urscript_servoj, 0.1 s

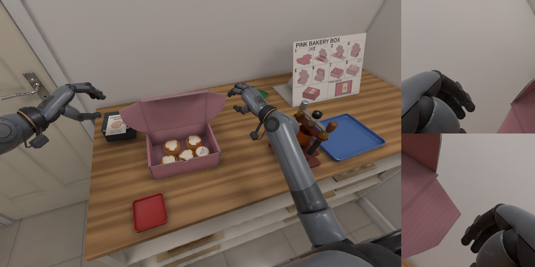R joints 0 20 9 110 59 -27 -35, 647 -314 1024, 78 21 -59, 57 17 81, 36, tips 17 20 123, 26 73 124, 6 73 124, -15 73 121. L joints 48 83 -54 117 120 0 -17, 627 144 1120, 39 -62 -68, -65 34 -68, 36, tips 16 -21 124, 26 -73 124, 6 -74 124, -15 -73 121. Torso joints 712. Base. Head -17 47. Camera 126 -23 1466, 65 -19 -73, -29 -96 0
servoj([0.0086, 0.3487, 0.1485, 1.9273, 1.0341, -0.4696, -0.6111]) # right
rq_move(159) # right
set_thumb([0.017, 0.020, 0.123]) # right
set_index([0.026, 0.073, 0.124]) # right
set_middle([0.006, 0.073, 0.124]) # right
set_ring([-0.015, 0.073, 0.121]) # right
servoj([0.8375, 1.4510, -0.9392, 2.0412, 2.0893, -0.0008, -0.3006]) # left
rq_move(159) # left
set_thumb([0.016, -0.021, 0.124]) # left
set_index([0.026, -0.073, 0.124]) # left
set_middle([0.006, -0.074, 0.124]) # left
set_ring([-0.015, -0.073, 0.121]) # left
set_torso([0.712])
set_base([0.000, 0.000, 0.0000])
set_head([-0.2902, 0.8244])

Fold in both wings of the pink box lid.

servoj([0.0103, 0.3381, 0.1549, 1.9284, 1.0340, -0.4790, -0.6199]) # right
set_index([0.026, 0.073, 0.125]) # right
set_middle([0.006, 0.072, 0.124]) # right
servoj([1.2143, 1.5193, -1.3886, 2.0661, 2.2563, 0.1762, -0.4147]) # left
rq_move(158) # left
set_middle([0.006, -0.073, 0.124]) # left
set_ring([-0.015, -0.074, 0.121]) # left
set_head([-0.2885, 0.8243])
